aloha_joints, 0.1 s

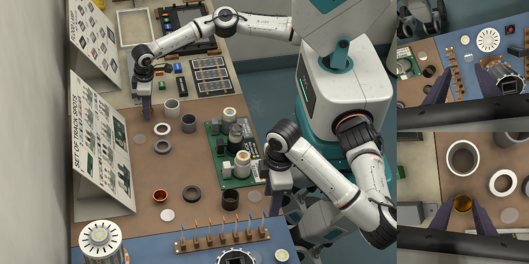R joints 94 19 -112 42 -72 78 -154, 634 -234 25, 1 0 -100, 9 100 0, 43. L joints 146 78 -110 117 -63 115 -137, 311 370 267, 0 0 -100, 0 100 0, 55. Torso joints 278. Base. Camera 571 1162 1422, -6 -67 -74, -100 9 0
[2.543, 1.357, -1.918, 2.035, -1.098, 2.010, -2.396, 0.43, 1.640, 0.325, -1.962, 0.737, -1.251, 1.370, -2.687, 0.34, 0.278, 0.000, 0.000, 0.000]

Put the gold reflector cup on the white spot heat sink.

[2.543, 1.358, -1.917, 2.036, -1.098, 2.010, -2.396, 0.43, 1.650, 0.330, -1.961, 0.752, -1.251, 1.376, -2.678, 0.32, 0.278, 0.000, 0.000, 0.000]
